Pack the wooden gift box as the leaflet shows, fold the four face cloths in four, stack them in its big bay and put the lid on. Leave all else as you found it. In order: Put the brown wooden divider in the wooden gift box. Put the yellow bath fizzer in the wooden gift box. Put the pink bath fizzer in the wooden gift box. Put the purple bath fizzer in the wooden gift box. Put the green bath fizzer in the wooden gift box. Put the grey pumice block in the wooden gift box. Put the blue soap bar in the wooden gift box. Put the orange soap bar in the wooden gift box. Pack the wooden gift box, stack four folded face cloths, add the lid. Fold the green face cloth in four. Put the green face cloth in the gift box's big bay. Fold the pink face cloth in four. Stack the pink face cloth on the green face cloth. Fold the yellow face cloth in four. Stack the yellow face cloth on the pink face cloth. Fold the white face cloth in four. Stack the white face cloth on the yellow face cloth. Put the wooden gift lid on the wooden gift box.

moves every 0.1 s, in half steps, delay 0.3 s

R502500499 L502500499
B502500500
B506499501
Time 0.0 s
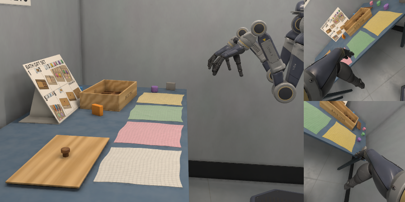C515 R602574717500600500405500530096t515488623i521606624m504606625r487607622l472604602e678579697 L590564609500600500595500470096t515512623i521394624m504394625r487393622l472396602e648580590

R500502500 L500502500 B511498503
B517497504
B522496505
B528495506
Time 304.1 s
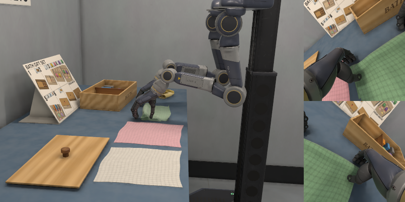C515 R496618664499600494400499508051t515514625i521580625m504580625r487581621l472583609e598582683 L494618612499600507600501492052t515487625i521420625m504420625r487419622l472418609e592582578

Lt500500499
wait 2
R498506500t500505500i500495500m500495500r500495500l500496500 L498504500t500495500i500505500m500505500r500505500l500505500
L496504501
R496506499i500495500m500495500r500495500l500496500 L496502501i500505500m500505500r500505500l500505500
R494506500i500495500m500495500r500495500l500496500 L496504501i500505500m500505500r500505500l500505500
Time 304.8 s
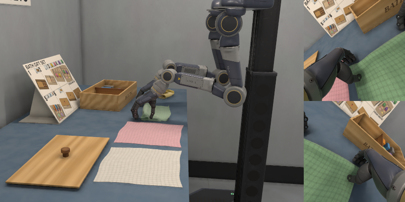C515 R496618664499600494400499508051t515514624i521580625m504580625r487581621l472582609e598582683 L494618612500600507600501492052t515487624i521420625m504420625r487419622l472418609e592582578

R494506500t500501500i500495500m500495500r500495500l500495500 L494504500t500495500i500505500m500505500r500505500l500505500
R494506500i500495500m500495500r500495500l500495500 L494504500i500505500m500505500r500505500l500505500
R494506500i500495500m500495500r500495500l500495500 L494504499i500505500m500505500r500505500l500505500
R496506501t500502500i500495500m500495500r500495500l500495500 L494504499t500495500i500505500m500505500r500505500l500505500
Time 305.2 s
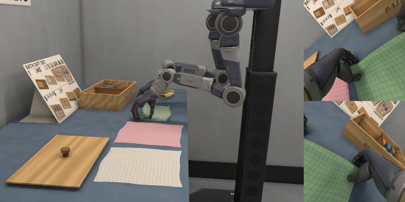C515 R495618664499600494400500508045t515513625i521573625m504573625r487574621l472577609e596583684 L493618612500600507600501492043t515485624i521427625m504427625r487426622l472425609e591582578

R496506501t500502500i500495500m500495500r500495500l500495500 L494504500t500495500i500505500m500505500r500505500l500505500
R494504500i500495500m500495500r500495500l500495500 Lt500494500i500505500m500505500r500505500l500505500
R494504500i500495500m500495500r500495500l500495500 L496504501t500494500i500505500m500505500r500505500l500505500
R494506500i500495500m500495500r500495500l500494500 L494504500t500493500i500506500m500505500r500505500l500505500
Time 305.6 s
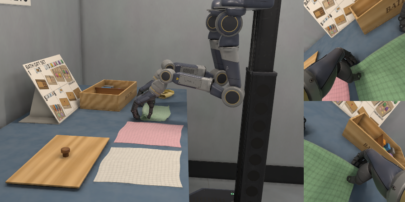C515 R494618664499600493400500508042t515510625i521567625m504567625r487567621l472570609e595583685 L492618612500600507600501492035t515483624i521433625m504433625r487433622l472431609e590582578

Ri500495500m500495500r500495500l501494500 L494504500t500498500i500506500m500505500r500505500l500505500
R496504501i500495500m500495500r500495500l501494500 L494504500i500506500m500505500r500505500l500505500
R494504500i500495500m500495500r500495500l500494500 Li500506500m500505500r500505500l500505500
R494504500i500495500m500495500r500495500l500495500 L496504501i500506500m500505500r500505500l500505500
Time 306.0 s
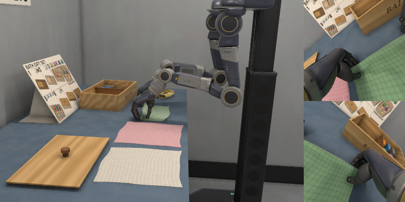C515 R493618664499600494400500508038t515508625i521561625m504561625r487561622l472564609e594583686 L491618612500600507600501492026t515480625i521440626m504439625r487439622l472437609e589582578

R496504501i500495500m500495500r500495500l500494500 L494504500i500506500m500505500r500505500l500505500
R496504501i500494500m500495500r500495500l500494500 Li500507499m500505500r500505500l500505500
Ri500494500m500495500r500495500l500494500 Lm500505500r500505500l500505500
R498504500i500494499m500495500r500495500l500495500 L498504500i500504499m500506500r500506500l500505500
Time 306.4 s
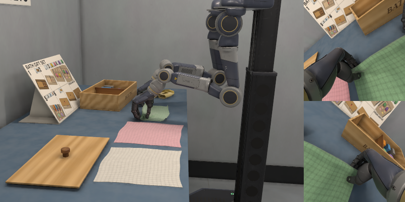C515 R492618665499600494400500508031t515509625i521555626m504555625r487555622l472557609e593583687 L490618612500600507600501492021t515482625i521447626m504445626r487445622l472443609e588582579

Rt500517499i500495498m500498499r500496500 Lt501486498i500503499m500502499
Rt502531495i499490496m501495497 Lt502471494i499509496m500505497
Rt503543489i498485493m501492495 Lt503461487i498516492m501507495
Rt504537487i498484492m501490496 Lt503466486i498515491m501509495
